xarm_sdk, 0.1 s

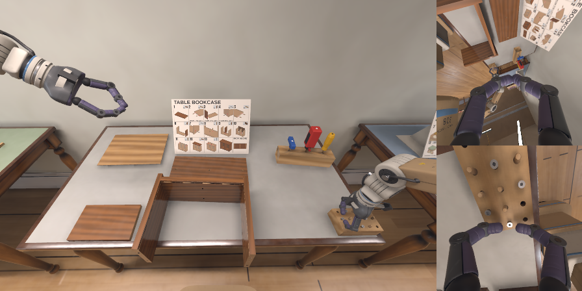R 379 -484 56, 0 0 -100, -97 24 0, 20, tips 0 -18 130, 0 18 131. L 499 258 471, 21 -71 -67, 94 -4 34, 0, tips 0 12 142, 0 -1 141. Base. Head 0 44. Camera 99 0 722, 72 0 -70, 0 -100 0
right.set_servo_cartesian([378.8, -484.0, 55.7, 179.8, 0.0, -103.9])
right.set_gripper_position(134)
right.move_thumb(0.0, -18.5, 129.6)
right.move_index(0.0, 18.0, 130.8)
left.set_servo_cartesian([499.0, 258.0, 471.5, 152.9, 41.4, 68.9])
left.set_gripper_position(0)
left.move_thumb(0.0, 12.3, 141.6)
left.move_index(0.0, -1.4, 141.1)
base.move(0.0, 0.0, 0.0)
head.move(-0.1, 44.0)

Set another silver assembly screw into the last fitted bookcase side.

right.set_servo_cartesian([379.1, -483.4, 50.1, 179.9, 0.0, -103.9])
right.move_thumb(0.0, -18.4, 129.6)
right.move_index(0.0, 18.0, 130.2)
left.set_servo_cartesian([499.0, 258.1, 471.5, 152.9, 41.4, 68.9])
left.move_thumb(0.0, -17.7, 120.6)
left.move_index(0.0, 36.6, 105.1)
base.move(0.0, 0.1, 0.0)
